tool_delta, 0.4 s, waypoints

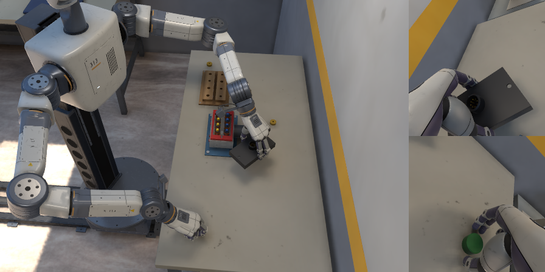R -47 1123 518, 1 100 0, 100 -1 -8, 50, tips 15 15 124, 24 79 125, 6 79 125, -10 40 66, -21 39 60. L 176 1039 801, 1 100 -1, -63 1 77, 79, tips 15 -1 125, 24 -96 127, 6 -95 125, -10 -40 57, -21 -40 52. Base. Camera 1144, 0 77 63, 100 0 0

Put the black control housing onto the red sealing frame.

R499500501501499501501t500500500i500500500m500500500r500500499l500500500 L495582472499500464486t501475500i499506502m500517498r500500499l500500500 B500500500
